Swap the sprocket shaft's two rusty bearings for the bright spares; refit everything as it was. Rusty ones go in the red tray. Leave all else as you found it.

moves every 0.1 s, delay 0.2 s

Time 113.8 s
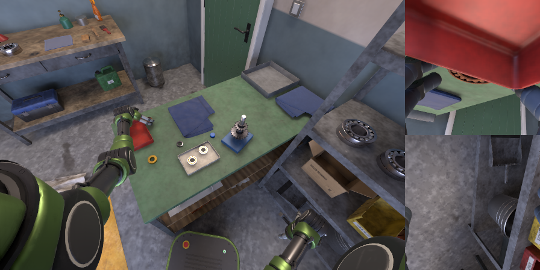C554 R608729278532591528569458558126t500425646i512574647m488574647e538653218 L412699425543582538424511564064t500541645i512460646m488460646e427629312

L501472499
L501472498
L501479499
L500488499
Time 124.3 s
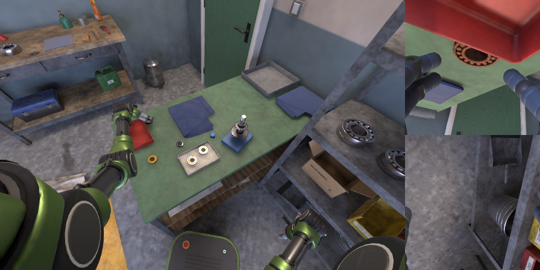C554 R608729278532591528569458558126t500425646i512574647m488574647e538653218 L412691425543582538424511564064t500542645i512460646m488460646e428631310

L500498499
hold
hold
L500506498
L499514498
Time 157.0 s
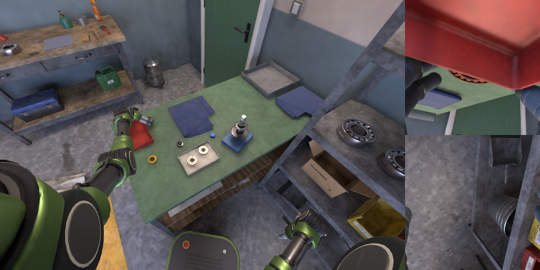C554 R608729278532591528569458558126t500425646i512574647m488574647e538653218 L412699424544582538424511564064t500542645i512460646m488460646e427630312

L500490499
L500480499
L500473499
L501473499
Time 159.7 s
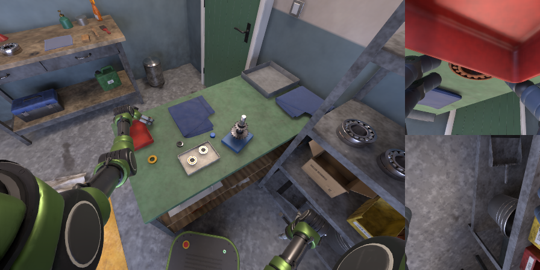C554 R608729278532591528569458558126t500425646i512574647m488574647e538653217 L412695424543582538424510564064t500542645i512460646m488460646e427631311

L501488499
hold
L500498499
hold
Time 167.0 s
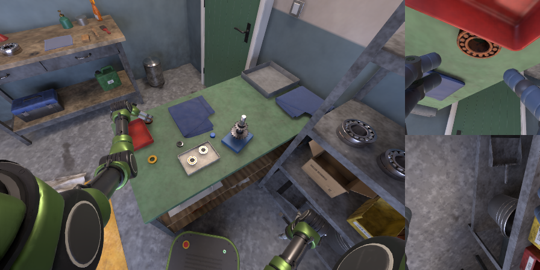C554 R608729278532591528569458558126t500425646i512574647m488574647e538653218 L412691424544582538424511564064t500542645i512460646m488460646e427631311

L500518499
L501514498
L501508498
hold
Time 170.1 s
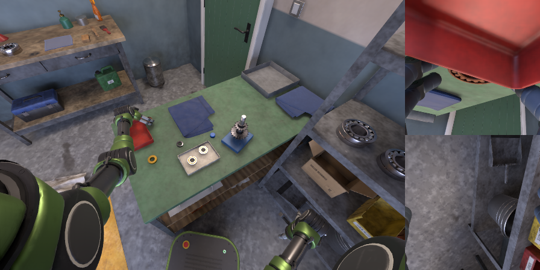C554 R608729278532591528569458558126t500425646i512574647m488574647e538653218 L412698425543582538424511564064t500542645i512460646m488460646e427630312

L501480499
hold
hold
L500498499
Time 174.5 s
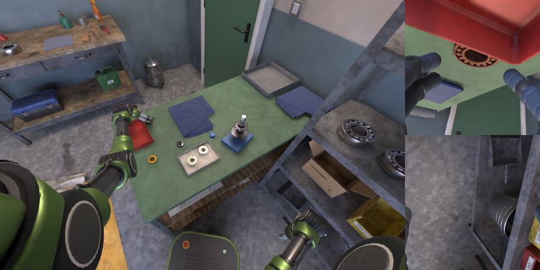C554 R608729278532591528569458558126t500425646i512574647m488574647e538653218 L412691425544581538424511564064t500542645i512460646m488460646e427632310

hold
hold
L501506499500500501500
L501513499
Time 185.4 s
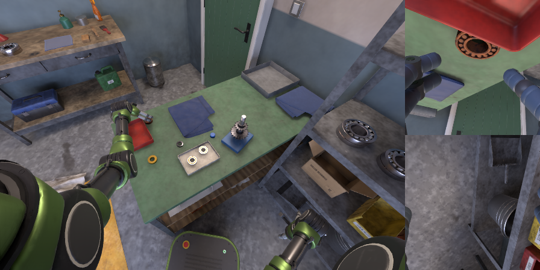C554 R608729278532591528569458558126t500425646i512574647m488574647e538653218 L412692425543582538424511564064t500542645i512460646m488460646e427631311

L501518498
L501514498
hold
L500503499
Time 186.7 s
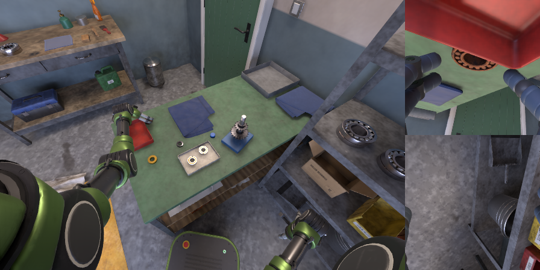C554 R608729278532591528569458558126t500425646i512574647m488574647e538653218 L412691425543582538424510564064t500542645i512460646m488460646e428631310

hold
L500498499
hold
hold
L500506498
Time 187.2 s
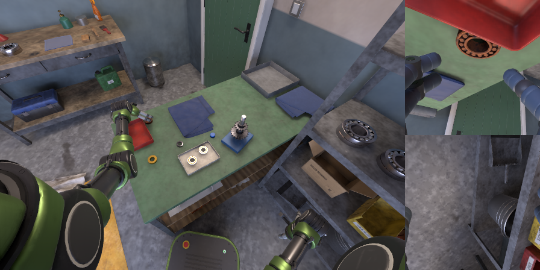C554 R608729278532591528569458558126t500425646i512574647m488574647e538653218 L412690425543582538424511564064t500542645i512460646m488460646e428632310

L500513498
L500519499
L500520499
L501517499
L501514499
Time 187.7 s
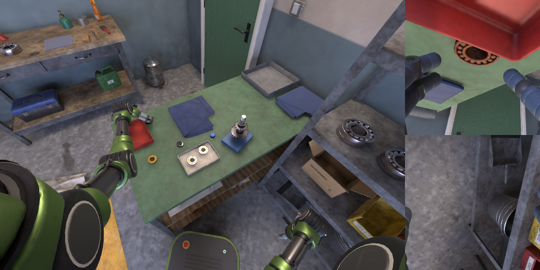C554 R608729278532591528569458558126t500425646i512574647m488574647e538653218 L412695425543582538424511564064t500542645i512460646m488460646e427631311

hold
hold
hold
hold
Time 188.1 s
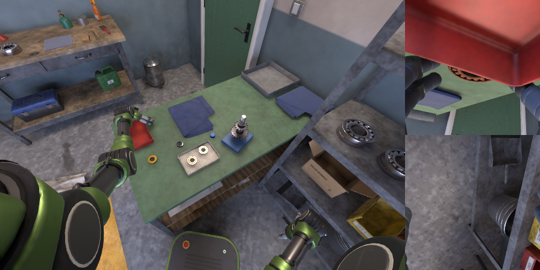C554 R608729278532591528569458558126t500425646i512574647m488574647e538653218 L412699424543582538424511564064t500542645i512460646m488460646e427630312

L500490498
L500480498
L500473499
L501474499
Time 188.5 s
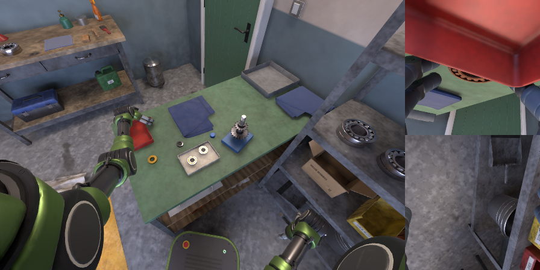C554 R608729278532591528569458558126t500425646i512574647m488574647e538653217 L412697424543582538424510564064t500542645i512460646m488460646e427631311

L501481499
L501489499
hold
hold
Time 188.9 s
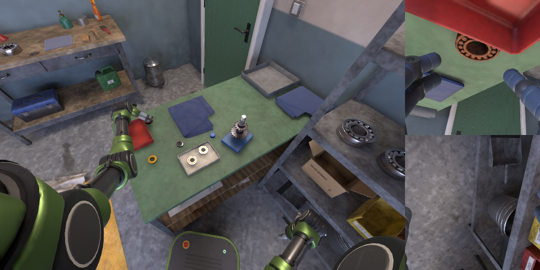C554 R608729278532591528569458558126t500425646i512574647m488574647e538653218 L412690424543582538424510564064t500542645i512460646m488460646e428632310

hold
L500506499500500499500
L500513499
L500519499
L501520500
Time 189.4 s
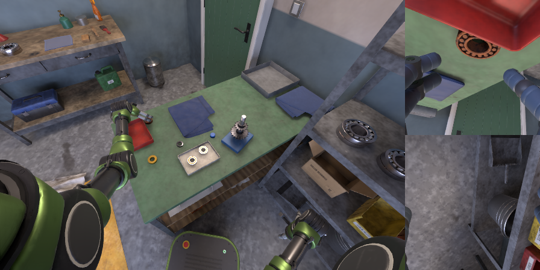C554 R608729278532591528569458558126t500425646i512574647m488574647e538653218 L412691424544582538424511564064t500542645i512460646m488460646e427631311

L501517499
L501514499
hold
hold
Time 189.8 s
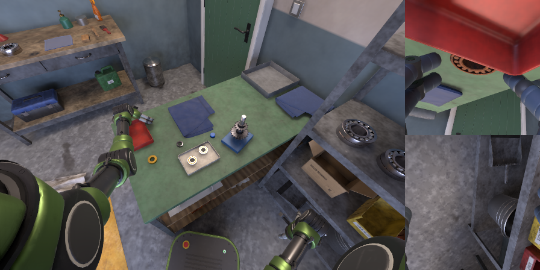C554 R608729278532591528569458558126t500425646i512574647m488574647e538653217 L412698425544582538424511564064t500542645i512460646m488460646e427630312

hold
hold
L500490499
L500481499
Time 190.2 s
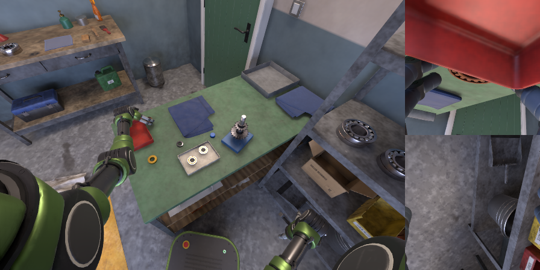C554 R608729278532591528569458558126t500425646i512574647m488574647e538653218 L412699425544582538424511564064t500542645i512460646m488460646e427629312

L500473499
L501473498
L501480498
hold
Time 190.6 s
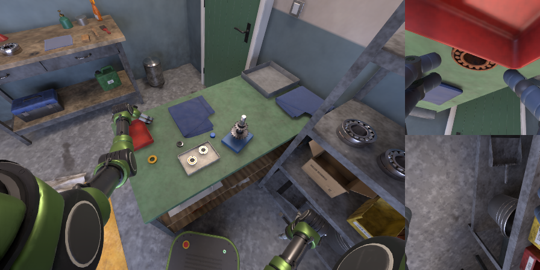C554 R608729278532591528569458558126t500425646i512574647m488574647e538653218 L412691425544582538424511564064t500542645i512460646m488460646e427631311

hold
hold
hold
L500506499
L500513499500500501500
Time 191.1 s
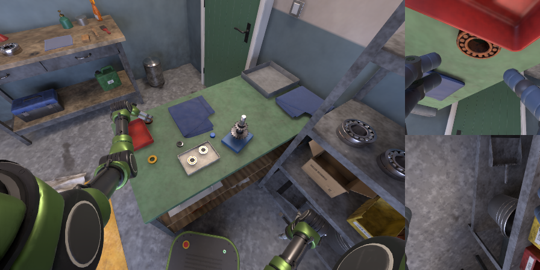C554 R608729278532591528569458558126t500425646i512574647m488574647e538653218 L412690424544582538424511564064t500542645i512460646m488460646e427632310

L500519499
L501520499
L501517499
L501514499
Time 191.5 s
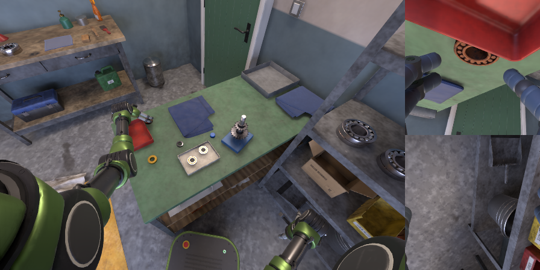C554 R608729278532591528569458558126t500425646i512574647m488574647e538653218 L412694425543582538424511564064t500542645i512460646m488460646e427630311

hold
hold
hold
hold
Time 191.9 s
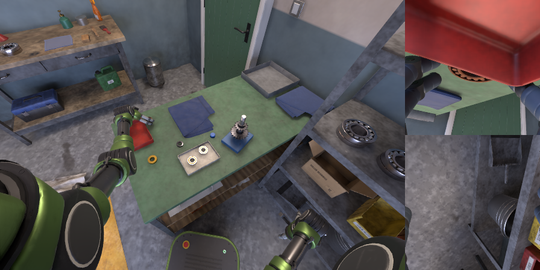C554 R608729278532591528569458558126t500425646i512574647m488574647e538653218 L412699425543582538424511564064t500542645i512460646m488460646e427629312

L500490499
L500480499
L500473499
L500474498
L501481498
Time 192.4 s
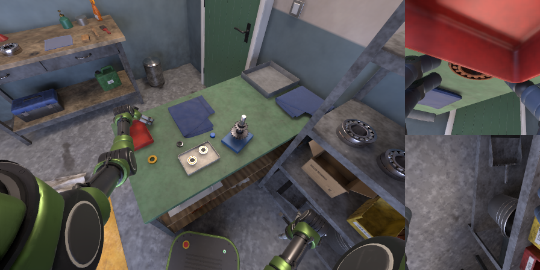C554 R608729278532591528569458558126t500425646i512574647m488574647e538653217 L412695425543582538424511564064t500542645i512460646m488460646e427631311

hold
hold
hold
hold
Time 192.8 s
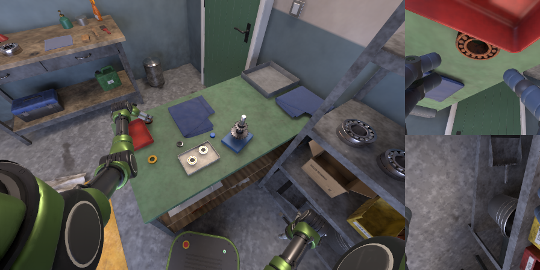C554 R608729278532591528569458558126t500425646i512574647m488574647e538653218 L412690424543582538424511564064t500542645i512460646m488460646e428632310

L500505500
L500512500
L501518500
L501520499
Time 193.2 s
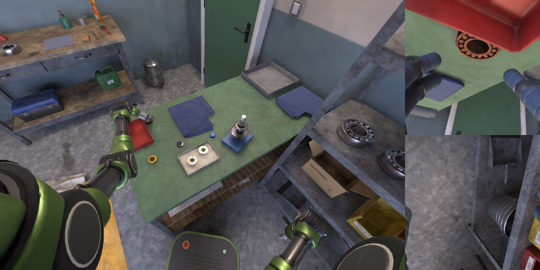C554 R608729278532591528569458558126t500425646i512574647m488574647e538653218 L412692425543582538424511564064t500542645i512460646m488460646e427631311

L501518499
L500514498
L500508498
hold
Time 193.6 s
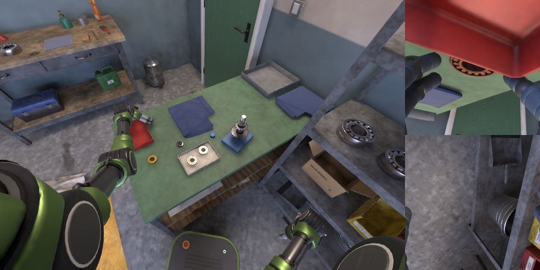C554 R608729278532591528569458558126t500425646i512574647m488574647e538653217 L412698425543582538424511564064t500542645i512460646m488460646e427630312

hold
hold
L501490499
L501480499
L501473499
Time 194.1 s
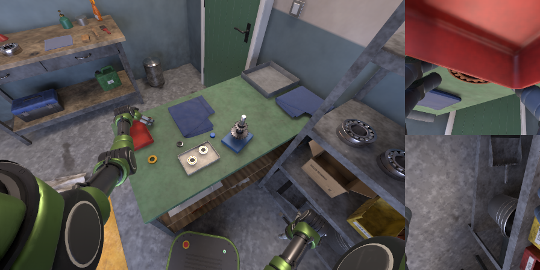C554 R608729278532591528569458558126t500425646i512574647m488574647e538653218 L412698425543582538424511564064t500542645i512460646m488460646e427630312

L501473499
L500481499
hold
L500496499
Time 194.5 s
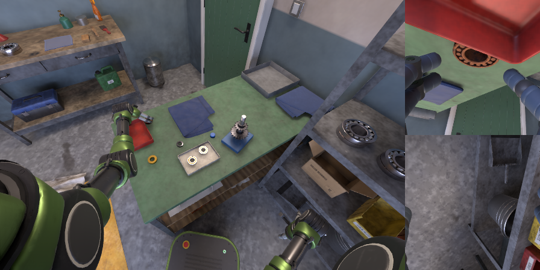C554 R608729278532591528569458558126t500425646i512574647m488574647e538653218 L412691425543582538424511564064t500542645i512460646m488460646e428631311

hold
hold
L500505499
L500513499
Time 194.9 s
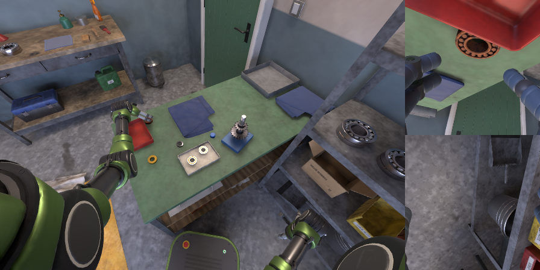C554 R608729278532591528569458558126t500425646i512574647m488574647e538653217 L412690425543582538424511564064t500542645i512460646m488460646e428631310

L500519499
L500520499
L500517498
L501513498
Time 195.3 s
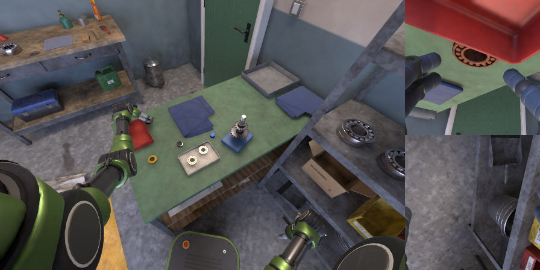C554 R608729278532591528569458558126t500425646i512574647m488574647e538653218 L412695425543582538424511564064t500542645i512460646m488460646e427630312

L501508498
hold
hold
hold
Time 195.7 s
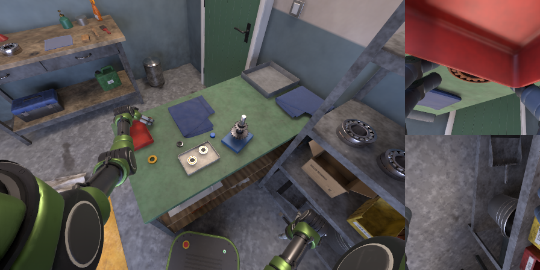C554 R608729278532591528569458558126t500425646i512574647m488574647e538653218 L412699425543582538424511564064t500542645i512460646m488460646e427629312

L500490499
L500480499
L500473499
L501473499
L501481499
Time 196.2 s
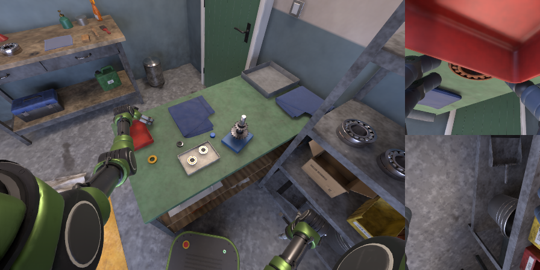C554 R608729278532591528569458558126t500425646i512574647m488574647e538653217 L412695425543582538424511564064t500542645i512460646m488460646e427631311

hold
hold
L500498499
hold
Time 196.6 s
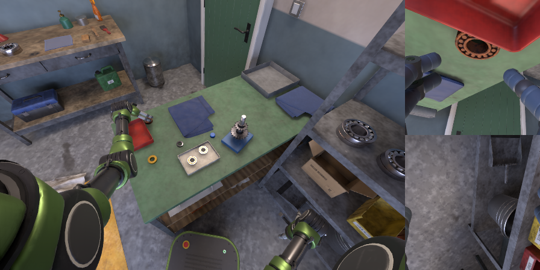C554 R608729278532591528569458558126t500425646i512574647m488574647e538653218 L412690425543582538424511564064t500542645i512460646m488460646e428631310

hold
L500505499
L500513499
L500519499
L501520498
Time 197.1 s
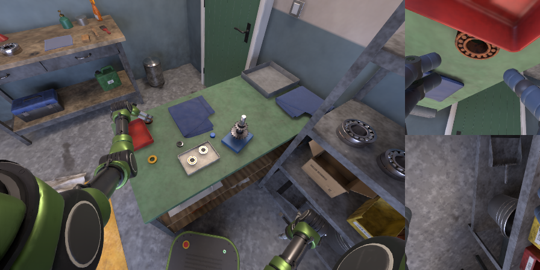C554 R608729278532591528569458558126t500425646i512574647m488574647e538653218 L412691425543582538424511564064t500542645i512460646m488460646e427631311

L501517498
L501513498
L501508499
L500503499
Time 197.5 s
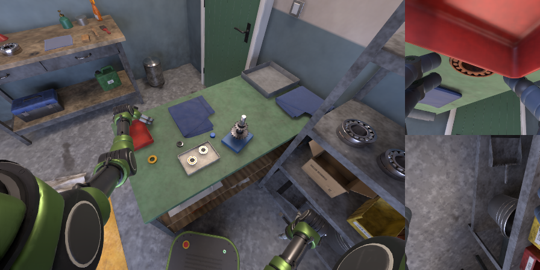C554 R608729278532591528569458558126t500425646i512574647m488574647e538653218 L412698425543582538424511564064t500542645i512460646m488460646e427630312

hold
hold
L500490499
L500480499
L501473499
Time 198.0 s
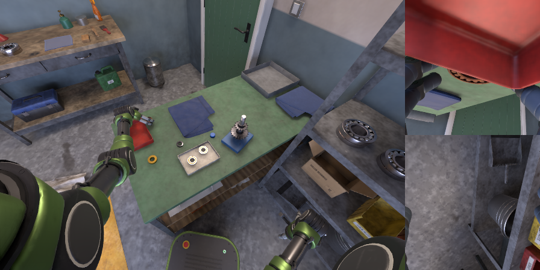C554 R608729278532591528569458558126t500425646i512574647m488574647e538653218 L412699425543582538424511564064t500542645i512460646m488460646e427630312

L501474498
L501481498
hold
hold
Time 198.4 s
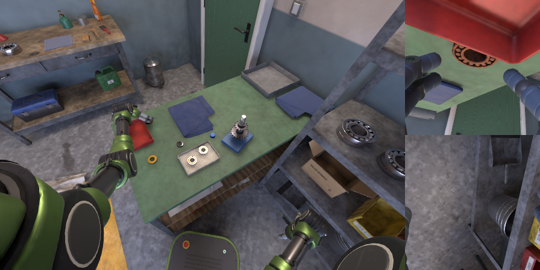C554 R608729278532591528569458558126t500425646i512574647m488574647e538653218 L412691425543582538424511564064t500542645i512460646m488460646e428631310

hold
hold
L501505500
L501512500
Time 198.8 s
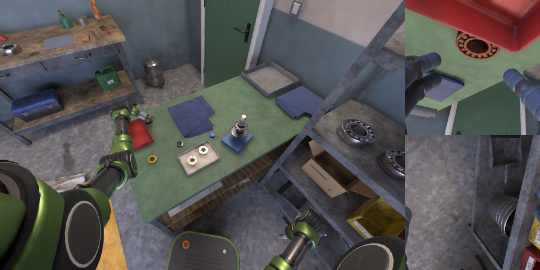C554 R608729278532591528569458558126t500425646i512574647m488574647e538653218 L412690424543582538424511564064t500542645i512460646m488460646e428632310

L501518500
L501520499
L501518499
L501514498
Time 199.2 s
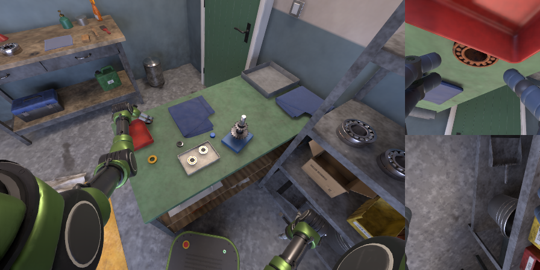C554 R608729278532591528569458558126t500425646i512574647m488574647e538653218 L412696425543582538424511564064t500542645i512460646m488460646e427630312

L500508498
hold
L500500499
hold
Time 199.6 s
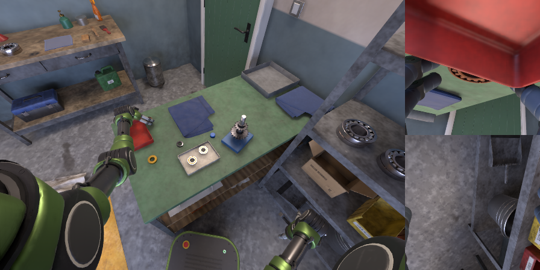C554 R608729278532591528569458558126t500425646i512574647m488574647e538653218 L412699425543582538424511564064t500542645i512460646m488460646e427629312

hold
L501490499
L501480499
L500473499
L500473499500500499500
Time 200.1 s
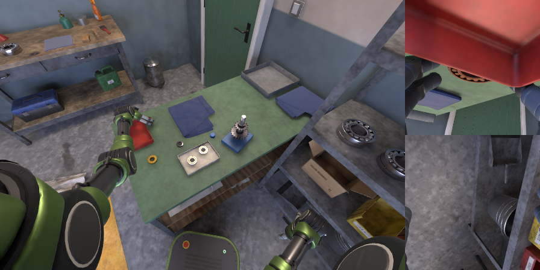C554 R608729278532591528569458558126t500425646i512574647m488574647e538653217 L412697425543582538424511564064t500542645i512460646m488460646e427630312

L500481499
hold
hold
L501498499
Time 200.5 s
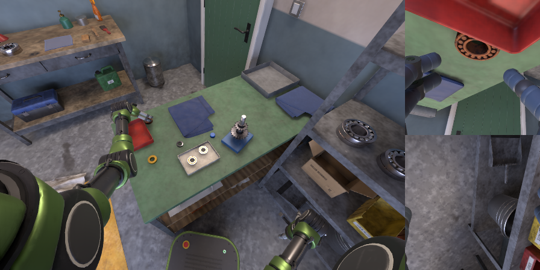C554 R608729278532591528569458558126t500425646i512574647m488574647e538653218 L412690425544582538424511564064t500542645i512460646m488460646e427631311

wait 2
L501506499
L500513499
L500519499
L500519499
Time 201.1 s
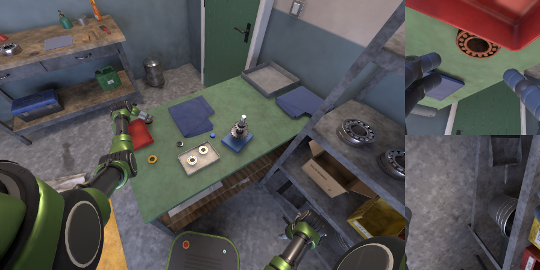C554 R608729278532591528569458558126t500425646i512574647m488574647e538653218 L412691425544582538424511564064t500542645i512460646m488460646e427631311

L500517498500500501500
L500513498
L501508498
hold
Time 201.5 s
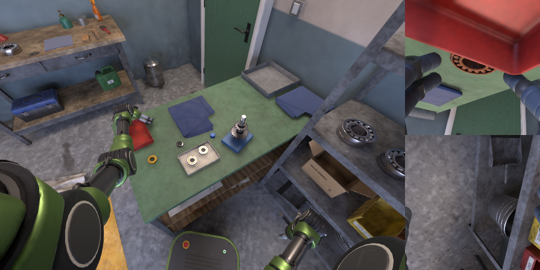C554 R608729278532591528569458558126t500425646i512574647m488574647e538653217 L412697425544582537424511564064t500542645i512460646m488460646e427630312

hold
hold
L500490499
L500480499
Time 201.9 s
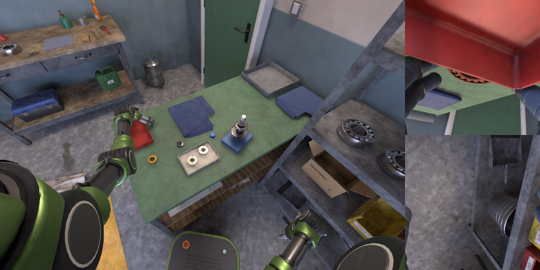C554 R608729278532591528569458558126t500425646i512574647m488574647e538653218 L412699425543582537424511564064t500542645i512460646m488460646e427629312

L500473499
L501474499
L501481499
hold
